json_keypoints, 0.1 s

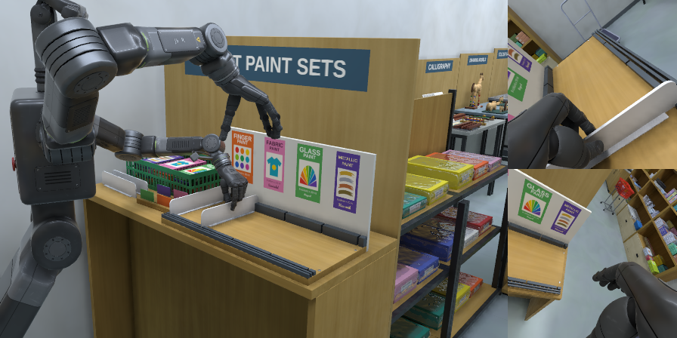R 383 -327 404, 0 0 -100, 100 0 0, 96, tips 15 -12 123, 21 106 124, 4 106 125, -13 107 122, -28 104 102. L 523 117 66, -1 -7 -100, -36 93 -6, 0, tips 16 -39 124, 17 -52 125, 6 -45 63, -10 -43 56, -22 -42 51. Base. Camera -48 -1308 613, 40 88 -26, 91 -41 2
{"right": {"points": [382.6, -327.7, 524.2, 324.6, -327.4, 404.2, 440.6, -327.4, 404.2], "thumb": [14.9, -12.0, 123.1], "index": [21.1, 105.6, 124.2], "middle": [4.0, 106.3, 125.3], "ring": [-12.5, 106.7, 121.6], "little": [-28.1, 104.4, 102.2]}, "left": {"points": [524.2, 124.9, 185.7, 519.1, 125.8, 65.4, 526.4, 107.2, 66.6], "thumb": [16.0, -39.4, 124.3], "index": [16.7, -52.3, 125.0], "middle": [6.1, -45.2, 62.9], "ring": [-9.8, -43.4, 55.7], "little": [-21.6, -42.0, 50.6]}, "base": [0.0, 0.0, 0.000]}

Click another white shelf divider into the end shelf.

{"right": {"points": [382.9, -327.4, 524.3, 324.9, -327.1, 404.3, 440.9, -327.1, 404.2]}, "left": {"points": [525.8, 122.0, 185.0, 521.7, 122.5, 64.6, 529.2, 104.1, 66.0], "thumb": [17.3, -61.5, 115.2], "index": [20.9, -31.1, 114.5], "middle": [6.1, -44.4, 63.6], "ring": [-9.9, -43.7, 55.5], "little": [-21.1, -41.5, 51.0]}, "base": [-0.1, 0.0, 0.000]}
